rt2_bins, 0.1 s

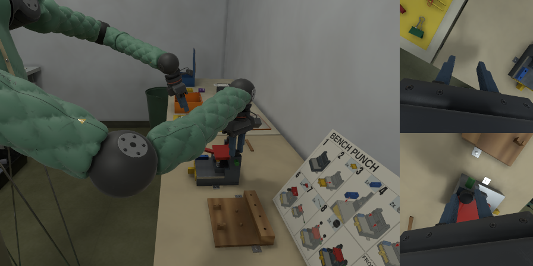R 811 187 919, 1 -3 -100, -70 -71 1, 32. L 600 505 964, 31 15 -94, 44 -90 0, 44. Base. Camera 700 -637 1349, -2 91 -41, 100 4 3

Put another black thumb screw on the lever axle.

0 128 128 127 127 129 170 181 128 128 128 128 128 128 154 128 128 128
